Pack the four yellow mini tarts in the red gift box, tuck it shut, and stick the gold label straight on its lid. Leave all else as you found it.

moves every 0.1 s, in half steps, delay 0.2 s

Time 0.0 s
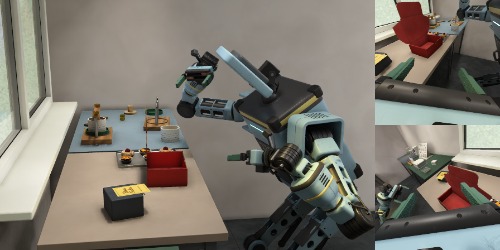C515 R505586726462535414411511544110e504626816 L551636641443531576582527550110e639671597

hold
R500496500 L500496500
R502486500e502488502 L500488500e510478495
R502476500e504476502 L500476500e516458493
R502464502e506466504 L502464500e516448493
R500456500500500502500e506458502 L500454500500500502500e512444493
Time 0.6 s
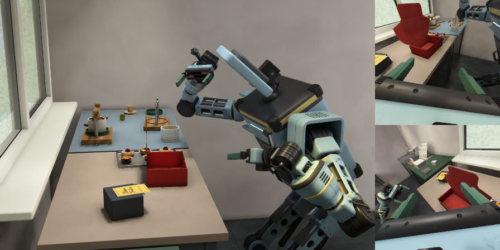C515 R505583726462535414411511544110e504625816 L551634641443531576582528550110e639669596

R502446500e504448500 L500446500e509438490
R502448500e504450498 L500448500e507440490
R502454500e506456500 L502456500e506448494
R500460500e508462504 L500462500e506456498
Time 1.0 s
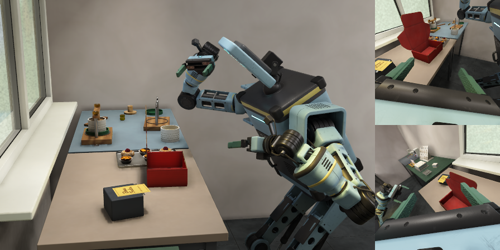C515 R506573726462534414411510544110e505616817 L551623641443530576582529550110e642657594

R500460502e508460504 L500460500e504456500
R502456502e508458504 L500456500e504452498
R502458500e510458505 L500458500e506452500
R502458500500500502500e512460507 L502458500e508452500
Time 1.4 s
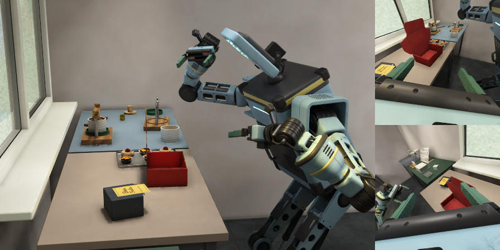C515 R506563726462534414411510544110e506606817 L551614641443530576582529550110e643646593

R502456500e512458507 L502456500498500502500e508450500
R502456500e514458507 L500456500e506450500
R502454500e516456507 L500456500e508448500
R500456500e518456509 L500456500e510446501
